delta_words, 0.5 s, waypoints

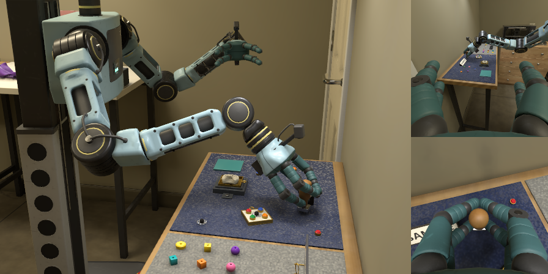R 211 423 844, 65 68 -33, -45 0 -89, 0, tips 19 -7 131, 19 7 130, -19 12 130, -19 -13 130. L 101 240 1430, -2 7 -100, -100 4 2, 112, tips 19 66 131, 19 -66 131, -19 -66 131, -19 66 131. Camera 467, 0 33 94, 100 0 0

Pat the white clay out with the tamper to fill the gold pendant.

R left 60 up 30 away 50 ccw 6t500501500i500497499m500485493r500514494 L left 1 away 1
